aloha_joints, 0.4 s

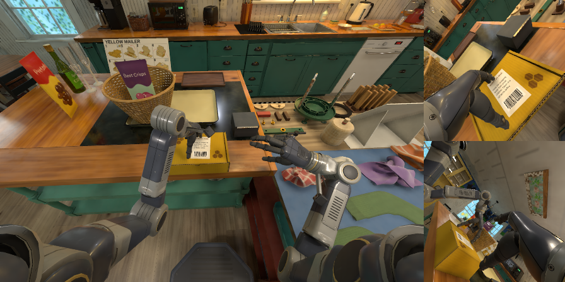R joints 43 10 -9 103 105 -97 -81, 412 -162 175, 47 76 -45, -2 52 85, 96, tips 15 -12 123, 24 106 124, 6 106 125, -10 40 66, -21 39 60. L joints -8 35 -11 104 4 -105 6, 495 72 104, -6 3 -100, -96 27 7, 96, tips 15 12 123, 24 -106 124, 6 -107 126, -10 -40 66, -21 -39 60. Torso joints 580. Base. Head 0 49. Camera 111 -1 577, 65 0 -76, 0 -100 0
[-0.146, 0.606, -0.196, 1.823, 0.064, -1.838, 0.103, 1.00, 0.015, 0.012, 0.123, 0.024, -0.106, 0.124, 0.006, -0.107, 0.126, -0.010, -0.040, 0.066, -0.021, -0.039, 0.060, 0.756, 0.179, -0.165, 1.795, 1.826, -1.695, -1.416, 1.00, 0.015, -0.012, 0.123, 0.024, 0.106, 0.124, 0.006, 0.106, 0.125, -0.010, 0.040, 0.066, -0.021, 0.039, 0.060, 0.580, 0.000, 0.000, 0.000, 0.000, 0.861]

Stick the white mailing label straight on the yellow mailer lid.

[-0.127, 0.582, -0.194, 1.895, 0.060, -1.832, 0.085, 1.00, 0.015, 0.012, 0.123, 0.024, -0.105, 0.124, 0.006, -0.107, 0.125, -0.010, -0.040, 0.066, -0.021, -0.039, 0.060, 0.757, 0.178, -0.165, 1.797, 1.827, -1.695, -1.415, 1.00, 0.015, -0.012, 0.124, 0.024, 0.106, 0.124, 0.006, 0.107, 0.126, -0.010, 0.040, 0.066, -0.021, 0.039, 0.060, 0.580, 0.000, 0.000, 0.000, -0.001, 0.861]
